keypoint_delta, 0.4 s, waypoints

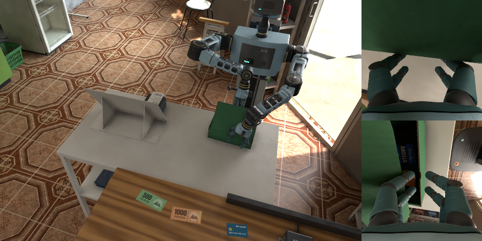R 355 1053 1226, -9 98 -20, 36 22 91, 20, tips 19 -21 133, 19 15 131, -19 14 132, -19 -21 133. L 321 1111 1025, -24 96 10, 90 26 -36, 60, tips 19 38 131, 19 -38 132, -19 -37 131, -19 38 131. Base. Camera 2022, 1 68 73, 100 -2 0

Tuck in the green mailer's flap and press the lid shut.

R511463526508504522494495487t500522491i500476489m500476488r500529487 L500500501503502498495500501t500500500i500499500m500500500r500500500 B500500500
